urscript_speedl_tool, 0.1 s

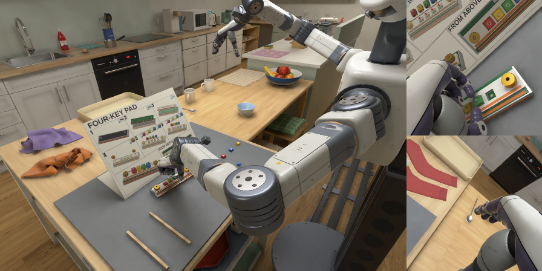R 93 232 1065, 0 100 0, -83 0 56, 96, tips 15 -12 123, 21 106 124, 4 106 125, -13 107 122, -28 104 102. L -123 593 654, 0 100 0, 68 0 -73, 7, tips 18 -31 106, 18 -63 108, 6 -44 70, -10 -40 61, -21 -39 55. Base. Camera 633, -1 53 85, 100 3 0

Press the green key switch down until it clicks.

speedl(in_tool([0.000, 0.000, 0.000, 0.00, 0.00, 0.00]), a=5) # right
rq_move(0) # right
set_thumb([0.000, 0.000, 0.000]) # right
set_index([0.000, 0.000, 0.000]) # right
set_middle([0.000, 0.000, 0.000]) # right
set_ring([0.000, 0.000, 0.000]) # right
set_little([0.000, 0.000, 0.000]) # right
speedl(in_tool([-0.005, 0.020, 0.021, 0.00, 0.00, 0.00]), a=5) # left
rq_move(235) # left
set_thumb([0.000, 0.000, 0.000]) # left
set_index([0.000, 0.000, 0.000]) # left
set_middle([0.000, 0.000, 0.009]) # left
set_ring([0.001, 0.002, 0.012]) # left
set_little([-0.002, -0.004, 0.012]) # left
set_base([0.000, 0.000, 0.00])
